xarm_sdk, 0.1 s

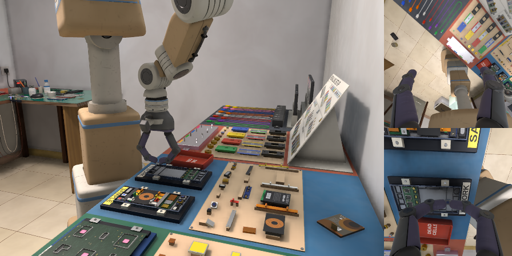R 75 -307 841, 0 0 -100, -72 69 0, 5, tips 0 -11 130, 0 10 130. L 397 100 1287, 0 0 -100, 0 -100 0, 126, tips 0 75 146, 0 -74 147. Base. Camera -168 -1044 1145, 41 88 -26, 91 -42 0
right.set_servo_cartesian([74.9, -307.2, 840.7, 180.0, -0.1, -133.8])
right.set_gripper_position(32)
right.move_thumb(0.0, -11.1, 129.7)
right.move_index(0.0, 10.2, 130.2)
left.set_servo_cartesian([396.5, 99.8, 1286.9, -179.9, 0.1, 0.0])
left.set_gripper_position(850)
left.move_thumb(0.0, 74.6, 146.0)
left.move_index(0.0, -74.0, 146.6)
base.move(0.0, 0.0, 0.0)

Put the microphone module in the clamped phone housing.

right.set_servo_cartesian([66.2, -289.8, 830.2, 179.9, 0.0, -133.8])
right.set_gripper_position(0)
right.move_thumb(0.0, -8.4, 128.0)
right.move_index(0.0, 5.4, 127.6)
left.set_servo_cartesian([396.6, 99.8, 1286.8, -180.0, 0.1, 0.0])
base.move(0.1, 0.0, 0.0)
